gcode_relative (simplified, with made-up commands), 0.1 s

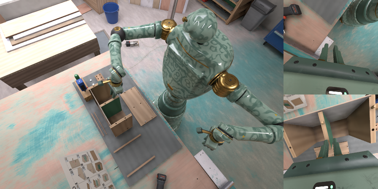R 529 -129 305, 27 0 -96, -2 -100 -1, 16. L 248 407 322, 0 0 -100, -91 -41 0, 18. Base. Camera 651 315 1183, -28 -35 -89, -83 56 4

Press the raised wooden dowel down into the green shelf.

T1 G91 G1 X-0.2 Y0.1 Z-4.4 A0.0 B0.0 C0.0 S16.2
